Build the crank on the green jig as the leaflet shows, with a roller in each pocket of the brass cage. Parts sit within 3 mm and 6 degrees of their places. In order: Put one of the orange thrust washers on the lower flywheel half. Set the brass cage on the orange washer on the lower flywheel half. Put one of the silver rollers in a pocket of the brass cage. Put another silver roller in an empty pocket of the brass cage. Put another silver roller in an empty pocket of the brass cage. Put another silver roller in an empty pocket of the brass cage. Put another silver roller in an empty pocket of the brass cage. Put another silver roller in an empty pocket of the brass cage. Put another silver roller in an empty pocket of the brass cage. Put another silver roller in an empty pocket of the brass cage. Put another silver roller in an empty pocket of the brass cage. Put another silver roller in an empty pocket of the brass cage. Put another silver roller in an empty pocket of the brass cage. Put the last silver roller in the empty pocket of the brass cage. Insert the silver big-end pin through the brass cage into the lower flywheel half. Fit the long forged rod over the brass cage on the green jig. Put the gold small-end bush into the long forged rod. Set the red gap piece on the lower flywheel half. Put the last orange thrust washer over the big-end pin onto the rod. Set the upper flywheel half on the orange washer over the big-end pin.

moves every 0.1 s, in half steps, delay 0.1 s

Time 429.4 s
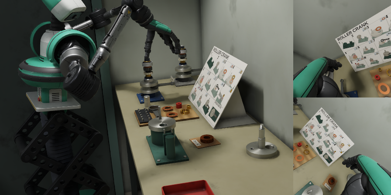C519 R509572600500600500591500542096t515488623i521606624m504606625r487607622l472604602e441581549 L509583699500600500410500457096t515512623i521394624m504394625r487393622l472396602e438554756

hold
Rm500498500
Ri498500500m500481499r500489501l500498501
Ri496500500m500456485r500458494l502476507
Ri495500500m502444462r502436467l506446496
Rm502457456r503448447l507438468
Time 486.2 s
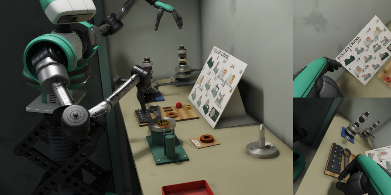C519 R489639629501600503504496600000t515537625i516554626m506545563r490542556l478541551e432614549 L524567719500600500401500511096t515512623i521394624m504394625r487393622l472396602e452565775

R507472444498458501500
R511474443500460500500
R517474441500462500500
R527472431498472501500
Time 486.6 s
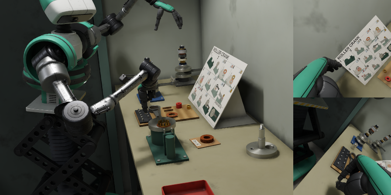C519 R490633617500600503476497597000t515537625i516554626m506545563r490543556l478542551e435610548 L524567720500600500401500511096t515512623i521394624m504394625r487393622l472396602e452565775

R542468417498486501500
R554470410
R560478415
R554494433e524470499
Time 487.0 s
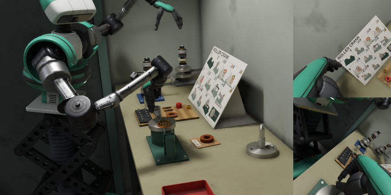C519 R499627601499600503467496594000t515537625i516554626m506545563r490543556l478542551e440605547 L524567719500600500401500511096t515512623i521394624m504394625r487393622l472396602e452565775

R541510455e518474496
R526516475e509484498
R510512490
hold
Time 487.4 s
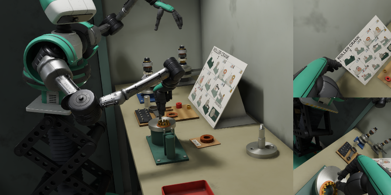C519 R506629592499600503467496594000t515537625i516554626m506545563r490543556l478542551e442601547 L524567719500600500401500511096t515512623i521394624m504394625r487393622l472396602e452565775

hold
hold
hold
hold
hold
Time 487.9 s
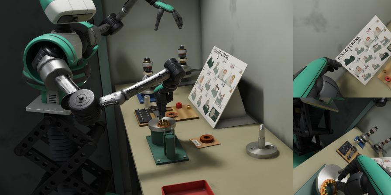C519 R506629592499600503467497594000t515537625i516554626m506545563r490543556l478542551e442601547 L524567719500600500401500511096t515512623i521394624m504394625r487393622l472396602e452565775

hold
R501500504
R501504504
R501508504
R500510500
R500512500
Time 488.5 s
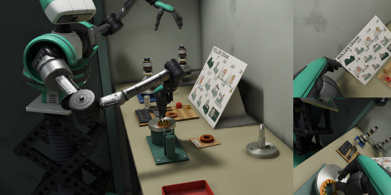C519 R507630593499600503467497594000t515537625i516554626m506545563r490543556l478542551e442602547 L524567719500600500401500511096t515512623i521394624m504394625r487393622l472396602e452565775

R500512500
R498508501
R500498500
hold
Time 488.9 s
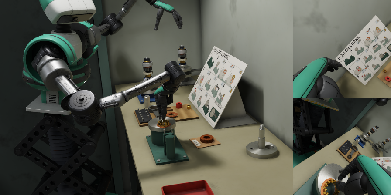C519 R506631593499600503467497594000t515537625i516554626m506545563r490543556l478542551e442602547 L524567720500600500401500511096t515512623i521394624m504394625r487393622l472396602e452565775

hold
hold
hold
hold
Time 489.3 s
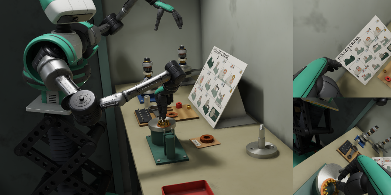C519 R507631593499600503467497594000t515537625i516554626m506545563r490543556l478542551e442602548 L524567719500600500401500511096t515512623i521394624m504394625r487393622l472396602e452565775

hold
R498498501
hold
R500496500
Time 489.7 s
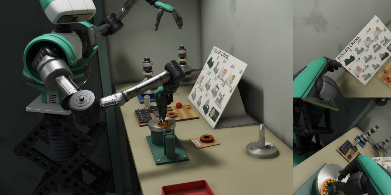C519 R506631593499600503467497594000t515537625i516554626m506545563r490543556l478542551e442602547 L524567719500600500401500511096t515512623i521394624m504394625r487393622l472396602e452565775

R501498502
R501502502
R501508502
R500506500
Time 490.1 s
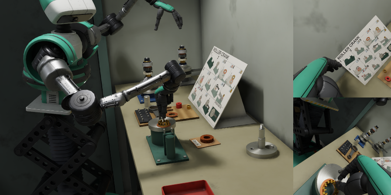C519 R507631593499600503467497594000t515537625i516554626m506545563r490543556l478542551e442602548 L524567719500600500401500511096t515512623i521394624m504394625r487393622l472396602e452565775

R500498500
hold
hold
hold
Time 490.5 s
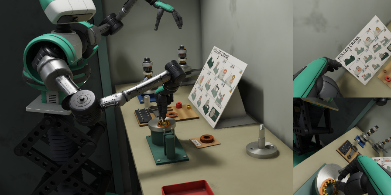C519 R507631593499600503467497594000t515537625i516554626m506545563r490543556l478542551e442602548 L524567719500600500401500511096t515512623i521394624m504394625r487393622l472396602e452565775

hold
hold
hold
hold
R500496500
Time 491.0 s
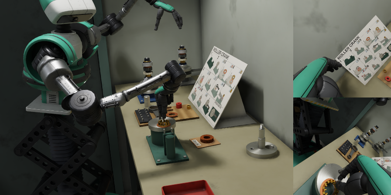C519 R507631593499600503467497594000t515537625i516554626m506545563r490543556l478542551e442602548 L524567719500600500401500511096t515512623i521394624m504394625r487393622l472396602e452565775

hold
R503498500
R503502500
R500506500
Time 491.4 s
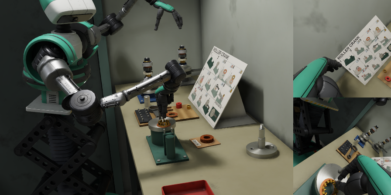C519 R507631593499600503467497594000t515537625i516554626m506545563r490543556l478542551e443602548 L524567719500600500401500511096t515512623i521394624m504394625r487393622l472396602e452565775

hold
R500498500t502511496i501491497
hold
hold
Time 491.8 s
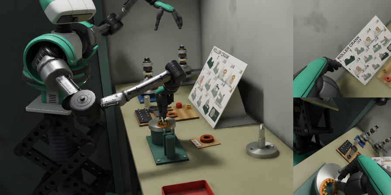C519 R507631593499600503467497594000t515538624i516554626m506545563r490543556l478542551e443602548 L524567719500600500401500511096t515512623i521394624m504394625r487393622l472396602e452565775

hold
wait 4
R500498500
R499496498
R498496497
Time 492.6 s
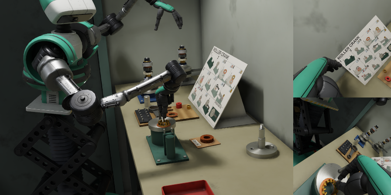C519 R507631593499600503467497594000t515538624i516554626m506545563r490543556l478542551e443602548 L524567719500600500401500511096t515512623i521394624m504394625r487393622l472396602e452565775

R498500497
R499506498
R500506500
R500504500
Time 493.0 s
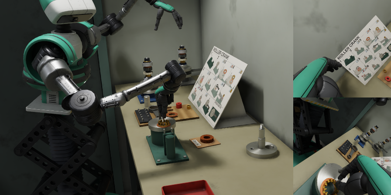C519 R507631593499600503467497594000t515538624i516554626m506545563r490543556l478542551e442602548 L524567719500600500401500511096t515512623i521394624m504394625r487393622l472396602e452565775

R500500500
hold
hold
R500500500
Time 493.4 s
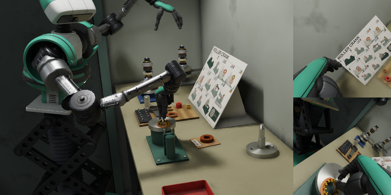C519 R507631593499600503467497594000t515538624i516555626m506545563r490543556l478542551e442602548 L524567719500600500401500511096t515512623i521394624m504394625r487393622l472396602e452565775

hold
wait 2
R500498500
R500496500
R500496503
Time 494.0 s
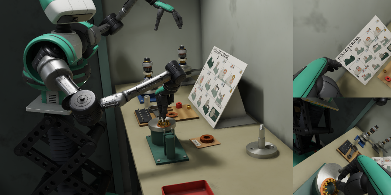C519 R507631593499600503467497594000t515538624i516555626m506545563r490543556l478542551e442602548 L524567719500600500401500511096t515512623i521394624m504394625r487393622l472396602e452565775

R498498504
R497504502
R498506501
R500506500t501510497i502489496
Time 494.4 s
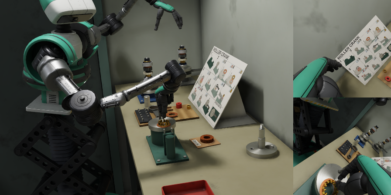C519 R507631593499600503467497594000t515538624i516555626m506545563r490543556l478542551e442603548 L524567720500600500401500511096t515512623i521394624m504394625r487393622l472396602e452565775

R500500500
hold
hold
hold
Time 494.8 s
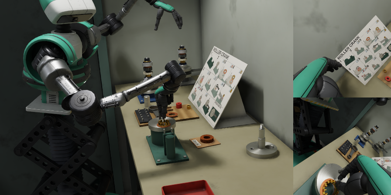C519 R507631593499600503467497594000t515537624i516554626m506545563r490543556l478542551e442603548 L524567719500600500401500511096t515512623i521394624m504394625r487393622l472396602e452565775

hold
hold
hold
R502498499
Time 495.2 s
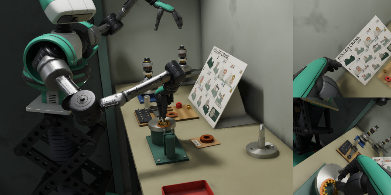C519 R507631593499600503467497594000t515537624i516554626m506545563r490543556l478542551e442603548 L524567719500600500401500511096t515512623i521394624m504394625r487393622l472396602e452565775

R502496499
R500496497
R498498497
R499502498
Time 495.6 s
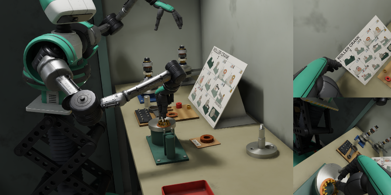C519 R507631593499600503467497594000t515537624i516554626m506545563r490543556l478542551e442602548 L524567719500600500401500511096t515512623i521394624m504394625r487393622l472396602e452565775

R500506500
R500506500
R500500500
hold
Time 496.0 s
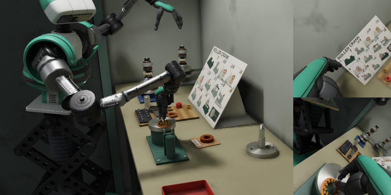C519 R507632593499600503467497594000t515537624i516554626m506545563r490543556l478542551e442602548 L524567720500600500401500511096t515512623i521394624m504394625r487393622l472396602e452565775

hold
R500500500
hold
hold
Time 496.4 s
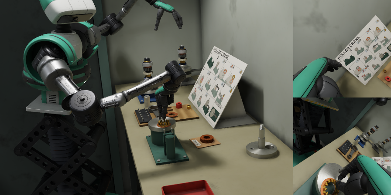C519 R507631593499600503467497594000t515537624i516554626m506545563r490543556l478542551e442602548 L524567719500600500401500511096t515512623i521394624m504394625r487393622l472396602e452565775

hold
R500498500
R500496500
R499496498
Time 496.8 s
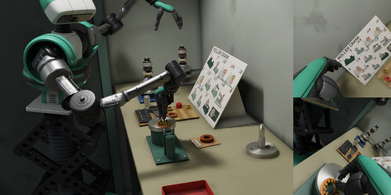C519 R507631593499600503467497594000t515537624i516554626m506545563r490543556l478542551e442602548 L524567719500600500401500511096t515512623i521394624m504394625r487393622l472396602e452565775

R496498498
R496502498
R497504500
R498506501
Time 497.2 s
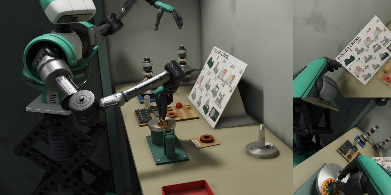C519 R506631592499600503467497594000t515537624i516554626m506545563r490543556l478542551e442602548 L524567719500600500401500511096t515512623i521394624m504394625r487393622l472396602e452565775

hold
R500506500
R500508500
R497510500
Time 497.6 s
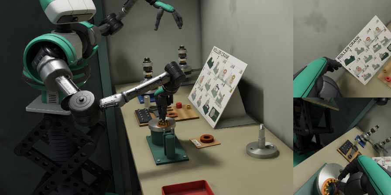C519 R506633593499600503467497594000t515537624i516554626m506545563r490543556l478542551e441603548 L524567719500600500401500511096t515512623i521394624m504394625r487393622l472396602e452565775

R496510501
R497508500
hold
R500500500
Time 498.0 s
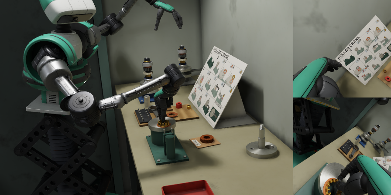C519 R506634593499600503467497594000t515537624i516554626m506545563r490543556l478542551e441603547 L524567719500600500401500511096t515512623i521394624m504394625r487393622l472396602e452565775

hold
hold
hold
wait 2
Rt502508498i501492498
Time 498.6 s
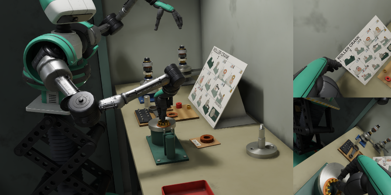C519 R506634593499600503467497594000t515537624i516554626m506545563r490543556l478542551e441603547 L524567719500600500401500511096t515512623i521394624m504394625r487393622l472396602e452565775

Rt501503499i501497499
Rt500499500i500500499
R500500500t500499500i500501500
Rt500499500i499503500
